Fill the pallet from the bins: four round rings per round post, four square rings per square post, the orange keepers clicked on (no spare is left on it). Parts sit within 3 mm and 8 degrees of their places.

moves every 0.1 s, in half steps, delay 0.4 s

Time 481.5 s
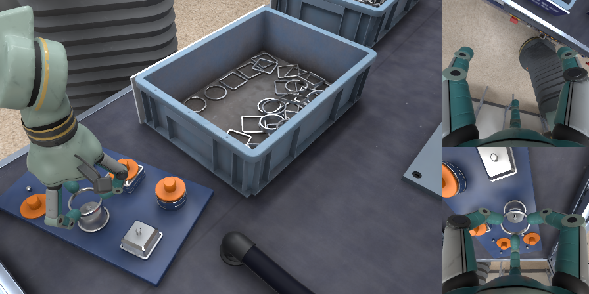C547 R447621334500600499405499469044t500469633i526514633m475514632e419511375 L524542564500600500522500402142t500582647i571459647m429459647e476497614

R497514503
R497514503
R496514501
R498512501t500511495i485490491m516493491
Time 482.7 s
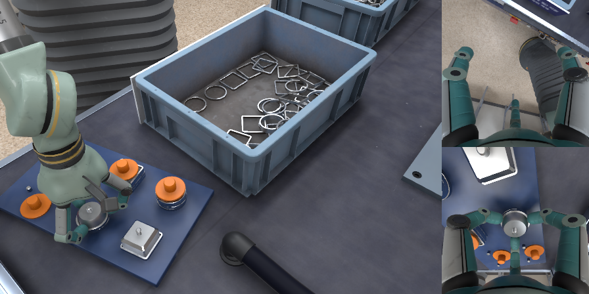C547 R447630334500600499405500468047t500467635i528515633m473515632e421517372 L524542564500600500522500402142t500582647i571459647m429459647e476497614

Rt500499500
Rt500500499
hold
R497492503t500499500
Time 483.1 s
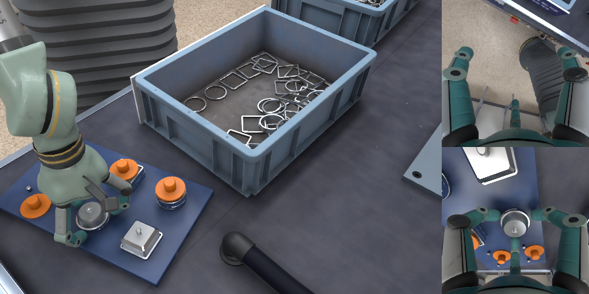C547 R447630334500600499405500468059t500463639i533518639m467519639e421517372 L524542564500600500522500402142t500582647i571459647m429459647e476497614

R497472503t500499501
R499448503
R507418508
R520400521500502500500t500501499i499500500
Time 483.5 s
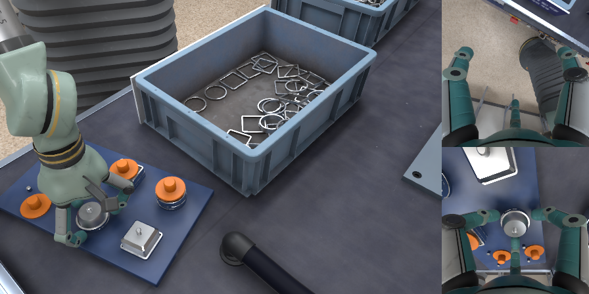C547 R447630334500600499405500468059t500463638i533518639m467519639e421517372 L524542564500600500522500402142t500582647i571459647m429459647e476497614

R544408542498504501500i499500499m501499499
R568428561496504499500e528432526
R585446574494504500500e545440525
R589450577494504500500
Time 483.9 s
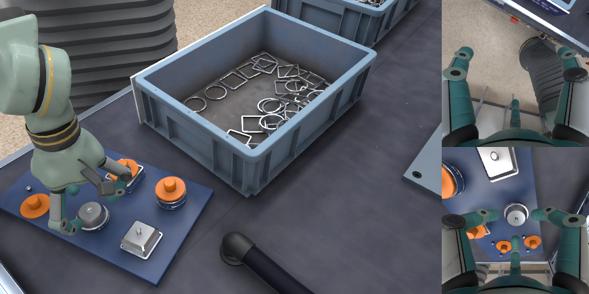C547 R449617335500600499405500469059t500463639i533518639m467519639e419507376 L524542563500600500522500402142t500582647i571459647m429459647e476497614

R589454579494504500500
R589456579494506500500
R590462581494506500500
R590470581494506500500
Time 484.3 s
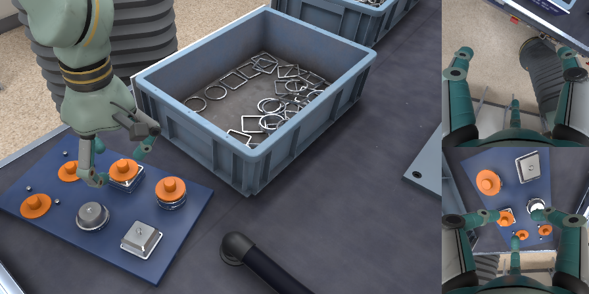C547 R463605347499600495404498471057t500463638i532518638m468518638e427494381 L524542564500600500522500402142t500582647i571459647m429459647e476497614

R592480582493504498500
R593492584493504498500
R593502584493504498500
R592510582494506500500
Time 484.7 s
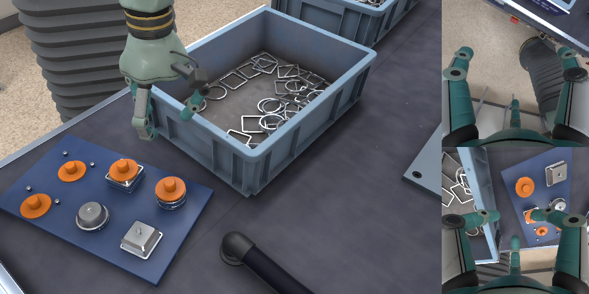C547 R481598362498600490403496475057t500463638i532518638m468518638e440485387 L524542564500600500522500402142t500582647i571459647m429459647e476497614

R592518582494506500500
R592522580494506500500
R592526580493504498500
R592526580493504498500
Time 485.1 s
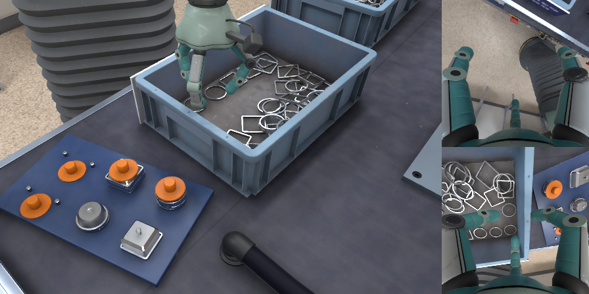C547 R499598377498599485403494478057t500463638i532518638m468518638e458483392 L524542564500600500522500402142t500582647i571459647m429459647e476497614

R592528580493504498500
R592528582493506498500e598544548
R590532581493506498500e587558537
R586534576493504498500e580564533
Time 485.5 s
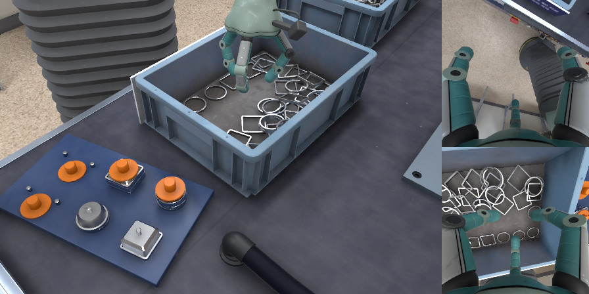C547 R516604392497598480402493481057t500463638i532518638m468518638e478488399 L524542564500600500522500402142t500582647i571459647m429459647e476497614

R564540554e566560532
R540542530499502498500
R517530511
hold
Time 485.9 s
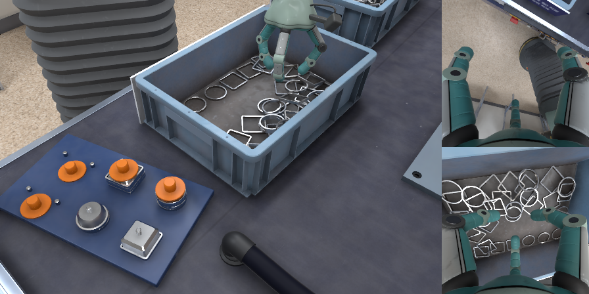C547 R536611408496597475401492485057t500463638i532518638m468518638e495497407 L524542564500600500522500402142t500582647i571459647m429459647e476496614

hold
hold
hold
hold
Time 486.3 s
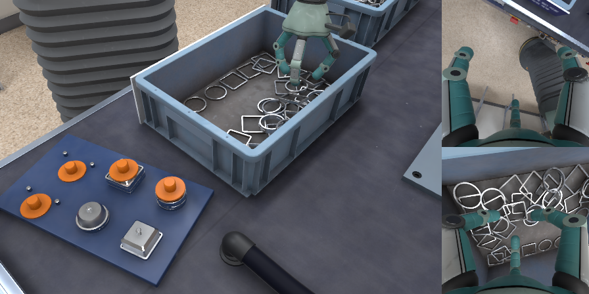C547 R540617410496597475401492486057t500463638i532518638m468518638e501503411 L524542563500600500522500402142t500582647i571459647m429459647e476497614

hold
R496498501
hold
hold
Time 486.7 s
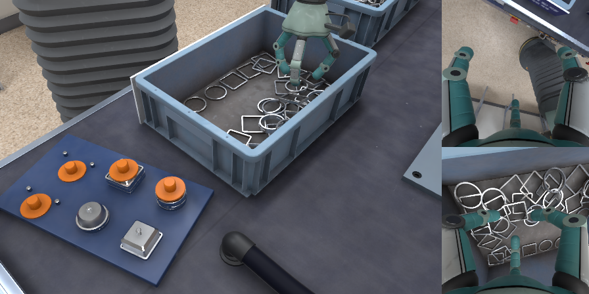C547 R540616410496597475401492486057t500463638i532518638m468518638e501503410 L524542564500600500522500402142t500582647i571459647m429459647e476497614

hold
R495516498496500499500e511518502
R495536493490500497500e520536502
R495546491490500495500e523540505
R495542493492500494500e522534509
R494530496494500496500
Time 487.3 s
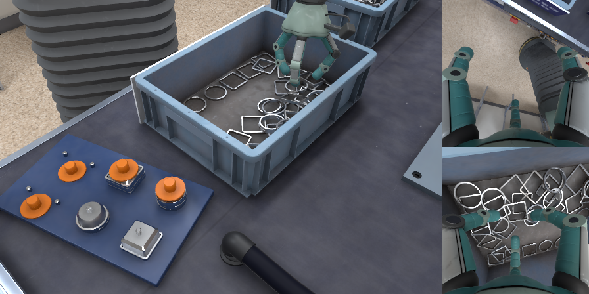C547 R540617410496597475401493486057t500463638i532518638m468518638e501503410 L524542564500600500522500402142t500582647i571459647m429459647e476497614

R494522496
R497512497
R497506497
hold
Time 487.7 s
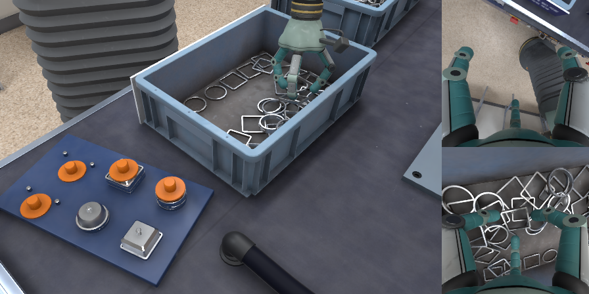C547 R539626408499595469401494486057t500463638i532518638m468518638e505510411 L524542563500600500522500402142t500582647i571459647m429459647e476496614

Rt500502498i496498495m503498495
R498498501t500511494i489494494m510494494
hold
Rt500507498i498499499m503499499
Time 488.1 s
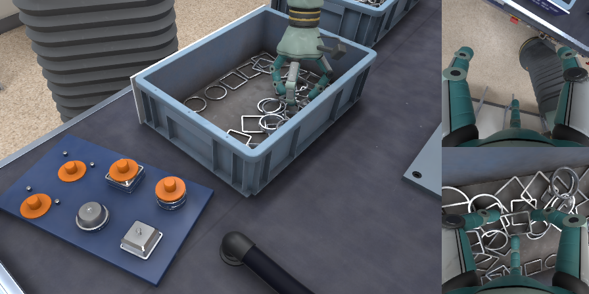C547 R539628407499595469401494486057t500463638i532518638m468518638e505511411 L524542564500600500522500402142t500582647i571459647m429459647e476497614

Rt500501501i495496498m505497498
R496496501t500502501i494496498m506496498
R496494501t500503499i493495497m507495497
R497494503t500505499i492495497
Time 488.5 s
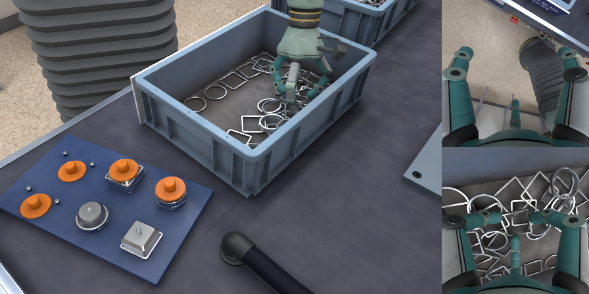C547 R539628407499595469401495486050t500467636i528517635m472517635e505511411 L524542564500600500522500402142t500582647i571459647m429459647e476496614

R497492503t500507498m507495497
R498488505t500508497i491495496m508495496
R498480505
R498460505t500510496i490494496m510494496e490482497
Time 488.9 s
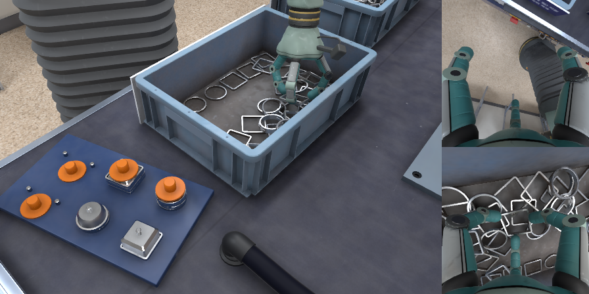C547 R539628407499595469401495486050t500465637i528516635m472516635e505511411 L524542564500600500522500402142t500582647i571459647m429459647e476496614

R498438505i489493495e474474480
R497428503509494501500t500511495m511493495e454470459
R496430499522488503500t500512495i488492494m512492494
R495434493531482504500
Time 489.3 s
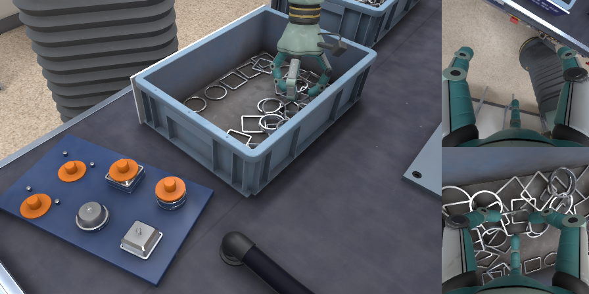C547 R539625408499595469401494486050t500466638i528516635m472516635e504509411 L524542564500600500522500402142t500582647i571459647m429459647e476496614

R497434492535480503500t500513494i487491493m514491493
R497438492535478503500
R498444494532480501500t500515493i485490492m515490492
R497462497
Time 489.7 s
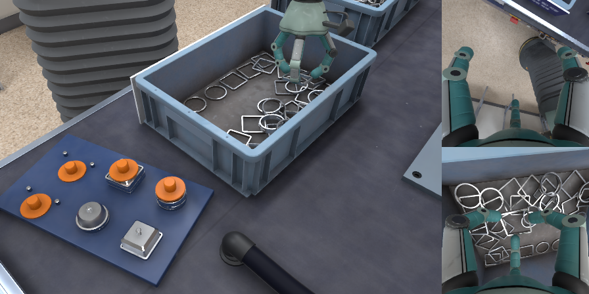C547 R539612408500598480402495479050t500466638i528516635m472516635e493503401 L524542564500600500522500402142t500582647i571459647m429459647e476497614

R498480501509494501500t500516492i484489491m516489491
hold
R499498503500500500500t500518491i482488490m518489490
hold
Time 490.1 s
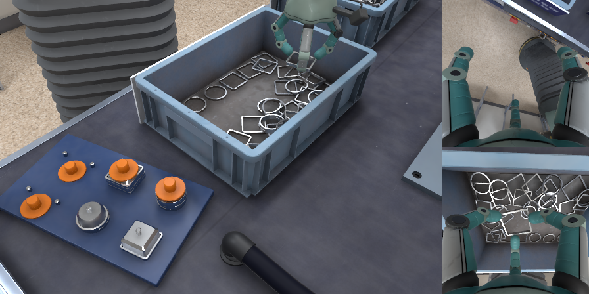C547 R539603407500600500405500467050t500465638i528516635m472516635e482504391 L524542563500600500522500402142t500582647i571459647m429459647e476497614

Rt500519490i481487489m519488489
hold
hold
hold
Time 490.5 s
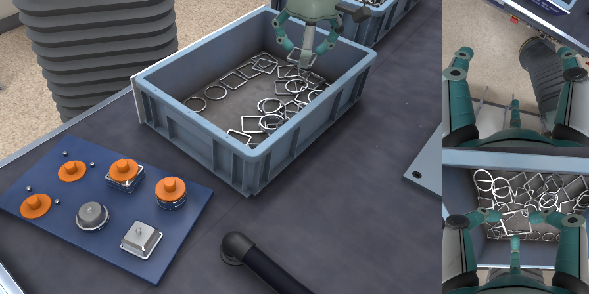C547 R539602407500600500406500467050t500465638i528516635m472516635e482505391 L524542564500600500522500402142t500582647i571459647m429459647e476497614

hold
R481492483
R465490461499500498500
R441488436
R427486420501500497500t500520490m519487490
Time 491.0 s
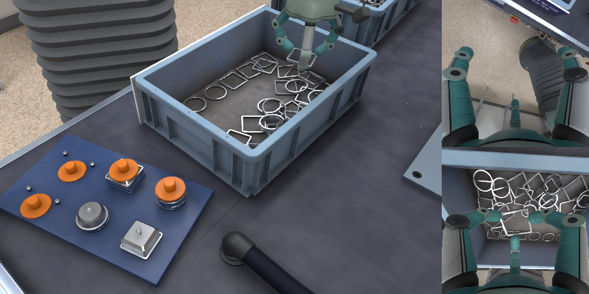C547 R539602407500600500406500467050t500465638i528516635m472516635e482505391 L524542564500600500522500402142t500582647i571459647m429459647e476497614

R418486410
R417486408499498498500
R416486407499500498500
R418484406
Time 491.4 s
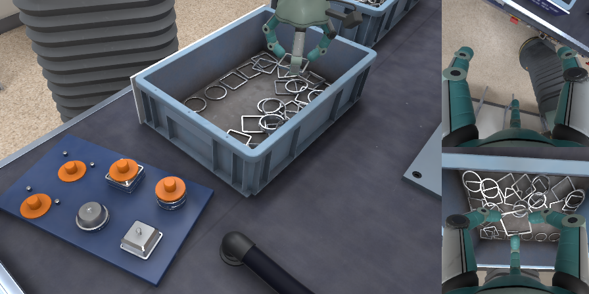C547 R531601397501600501406501467050t500465638i528516635m472516635e470505384 L524542564500600500522500402142t500582647i571459647m429459647e476497614

R418486406499500498500t500520489i482487490
R418486406
R416490405499500498500
R416494405499500498500
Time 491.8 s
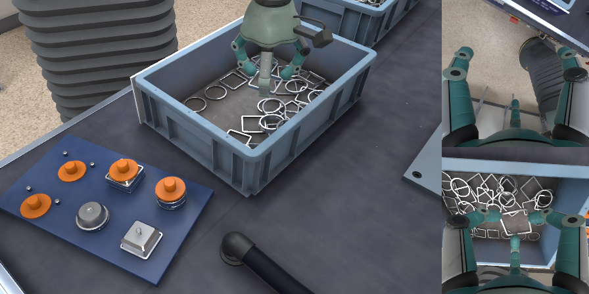C547 R514598377503600502406503467050t500465638i528516635m472515635e453502379 L524542564500600500522500402142t500582647i571459647m429459647e476497614

R418500406
R419508408499500498500
R419518410
R419526410499500498500
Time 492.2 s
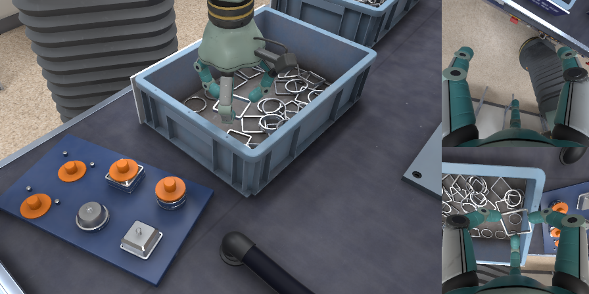C547 R500597361505600502406505466050t500466638i528516635m472516635e441499378 L524542564500600500522500402142t500582647i571459647m429459647e476497614

R422534411i482486490m518486490
R423540413499500498500
R426548416501498497500
R433554424
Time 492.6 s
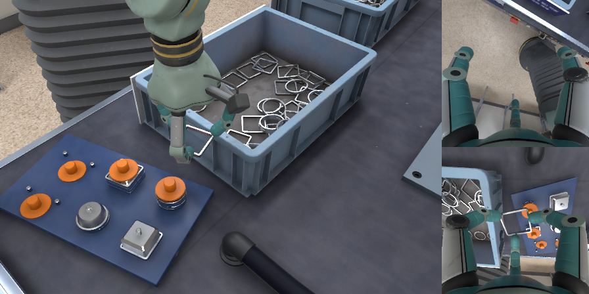C547 R486601344506600502406506466050t500466638i528516635m472516635e433503376 L524542564500600500522500402142t500582647i571459647m429459647e476497614

R454558446t500521488
R473554471
R488534491
R495514498
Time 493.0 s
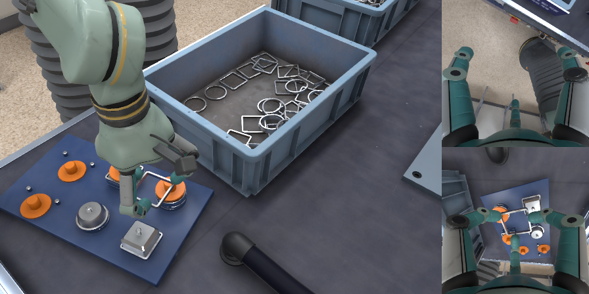C547 R472610328508600503406508466050t500465638i528516635m472515636e430514373 L524542563500600500522500402142t500582647i571459647m429459647e476497614

hold
hold
hold
hold
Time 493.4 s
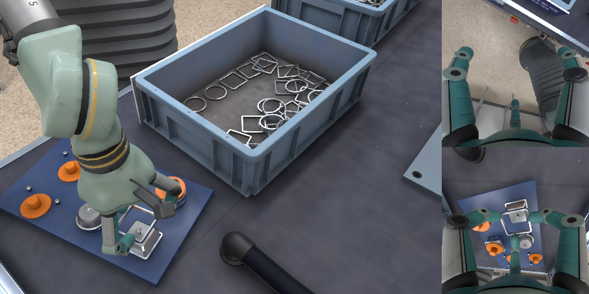C547 R469618324507600503406508466050t500466638i528516635m472516636e431520371 L524542564500600500522500402142t500582647i571459647m429459647e476497614

hold
Ri483486490m517486489
hold
R497496503
hold
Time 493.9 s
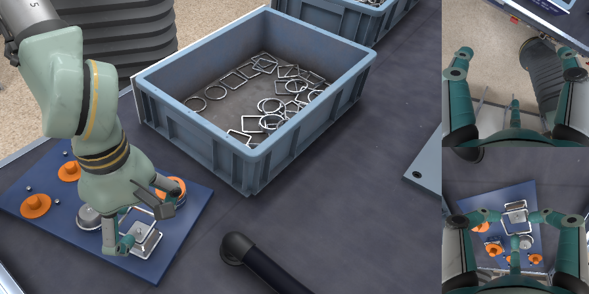C547 R469618324507600503406508466050t500465638i528516635m472516636e431520371 L524542563500600500522500402142t500582647i571459647m429459647e476497614

hold
R496508501502502499500
R497520503
R499528503502502499500
R499524503
R499520503
R496516501t500521487i484486491m516486490
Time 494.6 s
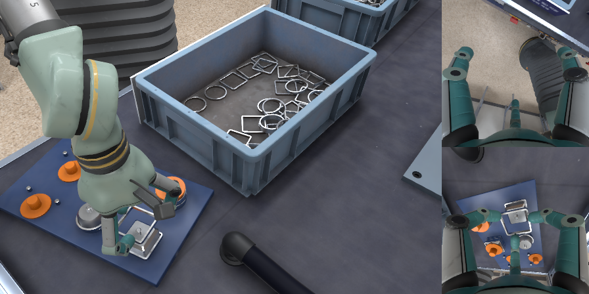C547 R469620324507600504406508467050t500465638i528516635m472516636e432521371 L524542564500600500522500402142t500582647i571459647m429459647e476497614

R496514501
R498514501
R499514503
R499512503t500515493i487490493m513490493
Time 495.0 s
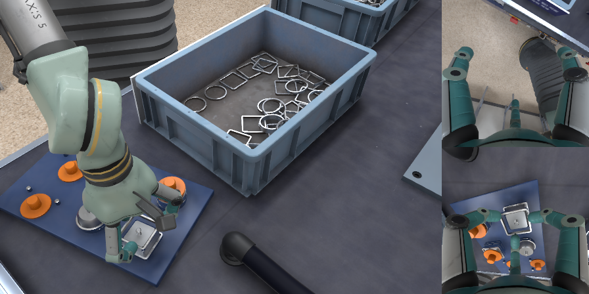C547 R469624324508600504406508467050t500465638i528516635m472516636e433524370 L524542563500600500522500402142t500582647i571459647m429459647e476497614

R496508501t500506498i496496498m504496498
Rt500499501i501500501m499500501
Rt500498502i502501503m498501503
Rt500496504i503502505m497502505
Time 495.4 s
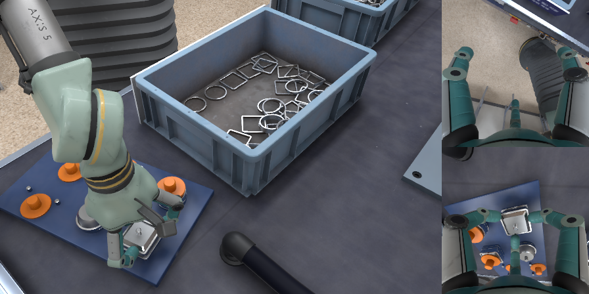C547 R469627324508600504406508467050t500465637i528516636m472516636e434526370 L524542564500600500522500402142t500582647i571459647m429459647e476497614

Rt500497504i503502505m497502505
R499498503t500497503i503502503m497502503
Ri503502501m497502501
Rt500499499
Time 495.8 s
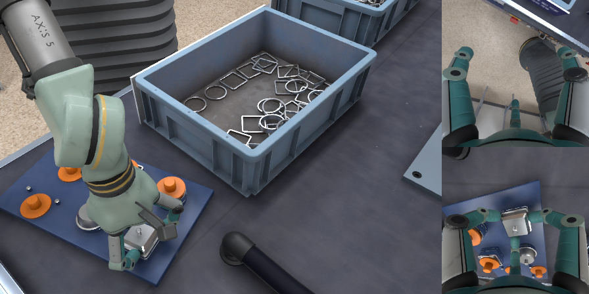C547 R469628324508600504406508467052t500464639i529516638m471516638e434527370 L524542564500600500522500402142t500582647i571459647m429459647e476497614

Rt500500499
Rm499501500
hold
R496492501
R498470501
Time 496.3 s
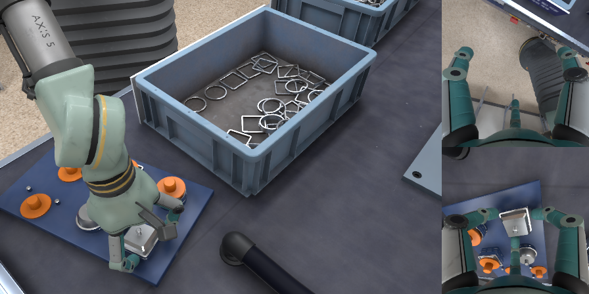C547 R469629324508600504406508467062t500460642i533519641m467519641e434527370 L524542564500600500522500402142t500582647i571459647m429459647e476497614

R499444503
R505412513497502503500
R514396529496506506500t500502498i497498495m503498495
R533400556498514505500t500505493i496498494m504498494
R549418580500524500500t500505494i496498494m504498494e496424525
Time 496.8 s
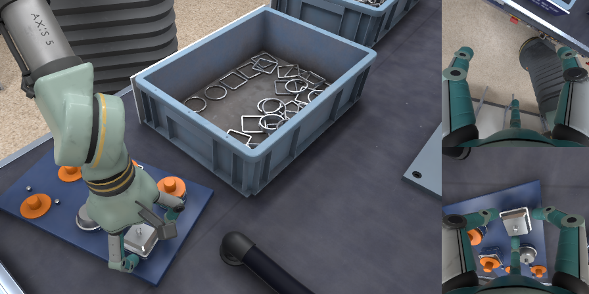C547 R469626324508600504406508467062t500461642i534519641m466519641e433524370 L524542563500600500522500402142t500582647i571459647m429459647e476497614

R561434595501528497500i497498495m503498495e500432525
R562442599501530496500i498499497e507438525
R564450603501530496500t500501499
R565460606501530496500t500502498
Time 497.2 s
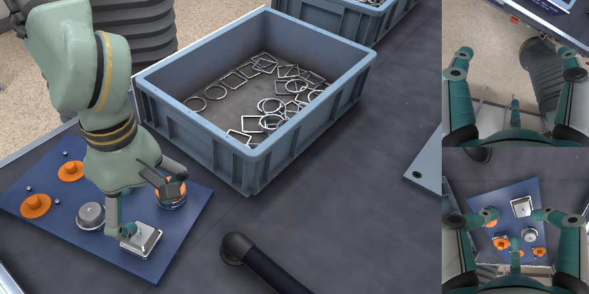C547 R473609331505600501404505472055t500464638i530517637m470518637e431508374 L523542564500600500522500402142t500582647i571459647m429459647e476497614

R568474610502530495500t500502501i497499499m503499499
R569486611502530495500t500504501i493496497m507496497
R568502610501530496500t500500499i501500500m500501500
R568512610501530496500i502501501m498501501
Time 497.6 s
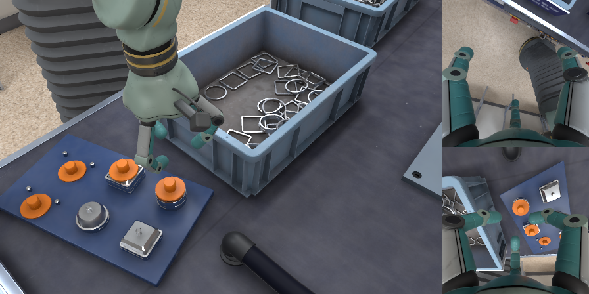C547 R485599349507600500401507491049t500466635i528516633m472516633e433496380 L524542564500600500522500402142t500582647i571459647m429459647e476497614

R567526606501530496500t500499498
R566536604501530496500t500500499
R563548601501530496500e605516520
R561554601502530493500
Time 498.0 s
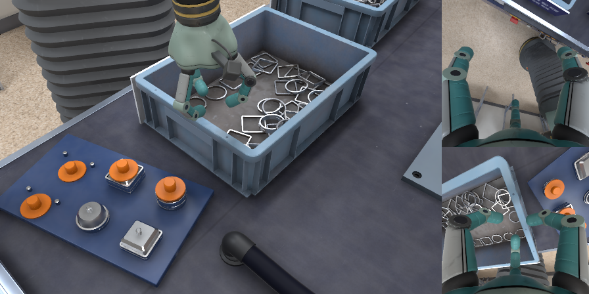C547 R499597369509600498401509510043t500469634i525514632m475515631e445490384 L524542564500600500522500402142t500582647i571459647m429459647e476497614

R560560598502530493500
R556562593502530493500
R544562569501522496500
R529554545501514497500
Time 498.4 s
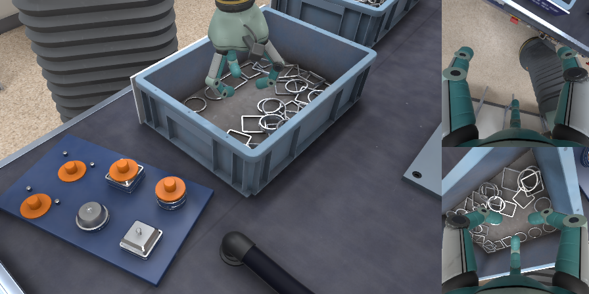C547 R512605388511599496405512528047t500468633i527516633m473516633e464492388 L524542564500600500522500402142t500582647i571459647m429459647e476497614

R513534519
hold
hold
hold
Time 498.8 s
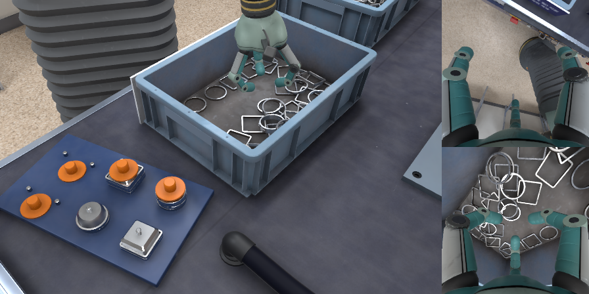C547 R523618404513599494411514544047t500468633i527516633m473516633e481500393 L524542564500600500522500402142t500582647i571459647m429459647e476497614

hold
hold
R498498501
hold
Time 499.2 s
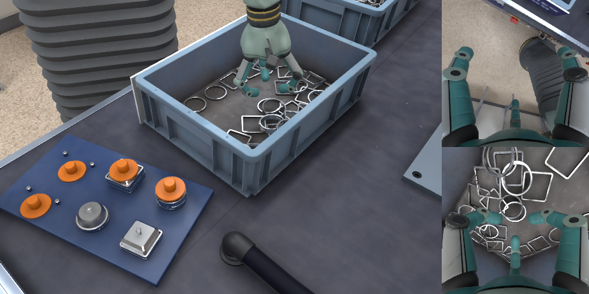C547 R523620405513599494412514545047t500468633i527516633m473516633e482502392 L523542563500600500522500402142t500582647i571459647m429459647e476497614

hold
hold
R492482503501486502500t500496504i504503505m496503505
R489468506499474504500t500496505
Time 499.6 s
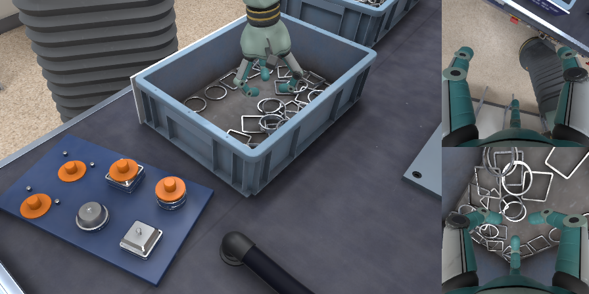C547 R523620405513599494412514545047t500468633i527516633m473516633e482502392 L524542564500600500522500402142t500582647i571459647m429459647e476497614

R487454507500464506500
R484452508498460507500
R483450506501458508500
R483452506501456508500
R485452505501458508500
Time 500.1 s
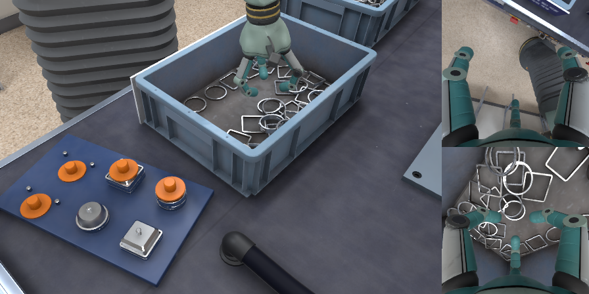C547 R523617405512599496407513535055t500465637i531518637m469518637e480498393 L524542563500600500522500402142t500582647i571459647m429459647e476497614

R485452505499458509500t500499500
R486452507499458509500
R486452507499458509500
R484454508500460506500
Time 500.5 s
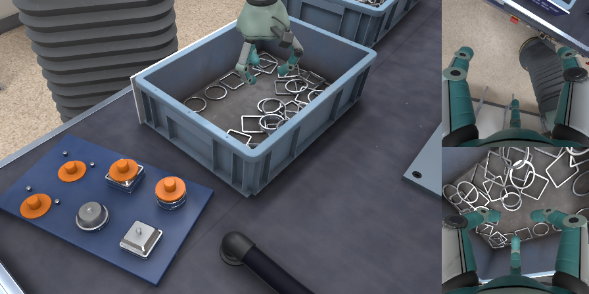C547 R520608406507600499400507506057t500464638i531519638m469519638e474493393 L524542564500600500522500402142t500582647i571459647m429459647e476497614

R485458505500464506500
R489472504501476504500
hold
hold
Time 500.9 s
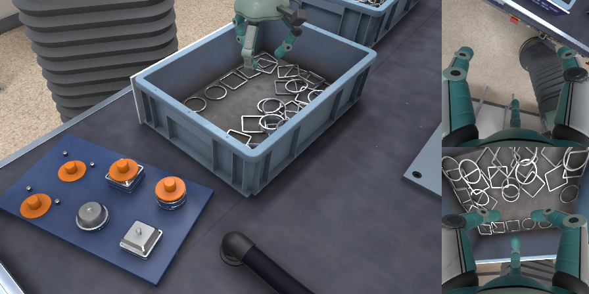C547 R518600407503600500402502482057t500464638i531519638m469519638e469489393 L524542564500600500522500402142t500582647i571459647m429459647e476497614

hold
hold
hold
hold
